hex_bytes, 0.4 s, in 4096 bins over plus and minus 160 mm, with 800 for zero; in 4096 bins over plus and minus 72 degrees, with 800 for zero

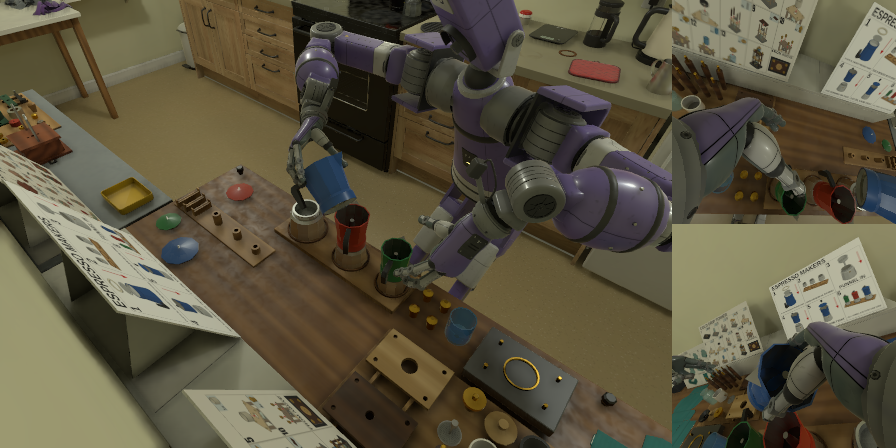R -29 541 730, 50 48 -72, -81 -4 -59, 95, tips 14 -8 124, 21 106 124, 3 98 126, -13 95 122. L 138 530 487, -47 62 63, 38 -51 77, 93, tips 15 7 125, 24 -101 125, 6 -101 125, -10 -40 66. Base. Camera 832, 0 70 72, 100 0 0

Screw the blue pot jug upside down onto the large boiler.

7A87D47A18327505DB2A780080080080080080080080080080080080072D76F6BF8BA6F6909073800800800800800800800800800800800800800800800
